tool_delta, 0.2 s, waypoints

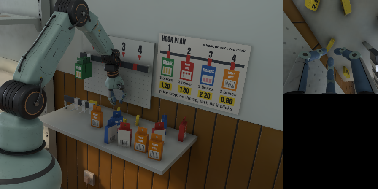R -101 541 1387, 13 98 13, -99 13 0, 23, tips 0 -21 146, 16 10 146, -17 10 146. Base. Camera 626, 2 34 94, 100 -6 0

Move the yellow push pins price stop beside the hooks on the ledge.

R499499515500499499520t500491500i510506500m491505500 B500500500
